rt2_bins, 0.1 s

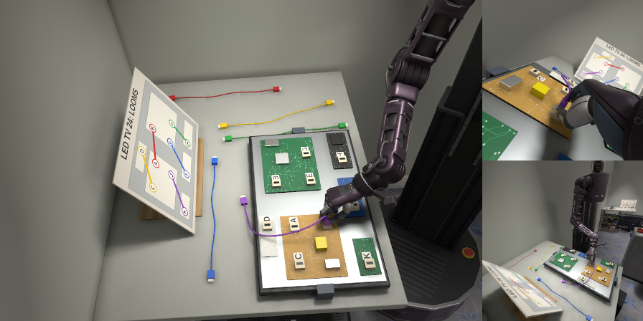R 450 -234 70, 34 -3 -94, 56 -80 22, 0, tips 16 41 99, 11 64 105, 5 38 53, -9 36 47, -18 35 43. Base. Camera 1019 -71 1040, -50 -38 -78, -55 83 -6

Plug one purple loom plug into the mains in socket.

0 128 128 127 125 127 129 255 128 128 128 128 128 128 128 128 128 128 128 128 128 128 128 128 128 128
